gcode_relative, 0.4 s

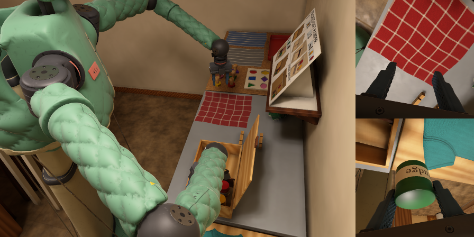R 451 -290 184, -46 -11 -88, 22 -98 0, 57. L 677 390 213, 0 -1 -100, 100 1 0, 59. Base. Camera 451 -941 1129, -2 76 -65, 99 -6 -10

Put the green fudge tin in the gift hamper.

T1 G91 G1 X12.8 Y58.6 Z-35.1 A0.3 B0.1 C16.2 S54.6
T2 G91 G1 X0.0 Y0.4 Z-0.2
